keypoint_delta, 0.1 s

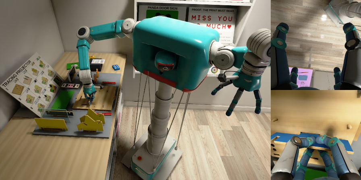R -292 795 883, 0 98 18, -72 12 -69, 6, tips 0 -10 122, 10 0 123, 0 9 123, -9 0 123. L 361 398 433, 0 100 0, -78 0 62, 126, tips 0 73 123, 73 0 123, 0 -73 123, -73 0 123. Base. Camera 862, 1 63 77, 100 -2 0

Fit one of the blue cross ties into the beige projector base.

R501505500496501497504499504t500518488i470501476m501471478r529501477 B500500500
